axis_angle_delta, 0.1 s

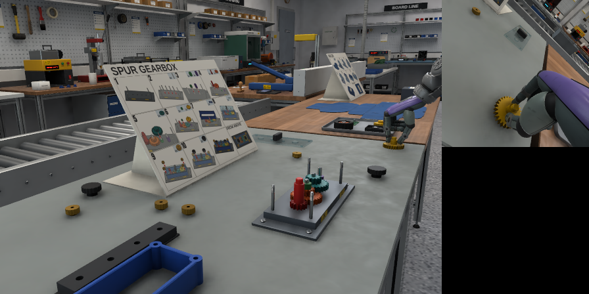R 737 -404 875, 0 0 -100, 94 34 0, 0, tips 15 36 122, 15 67 123, 6 36 87, -9 31 79, -18 32 70. Base. Camera 218 649 1137, 77 -59 -25, -61 -79 -2

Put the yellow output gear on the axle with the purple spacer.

thumb: 0.2 1.5 -0.6; index: 0.2 -1.6 -0.3; middle: 0.1 -0.2 -0.4; ring: 0.0 -0.1 -0.4; little: 0.1 -0.1 -0.4
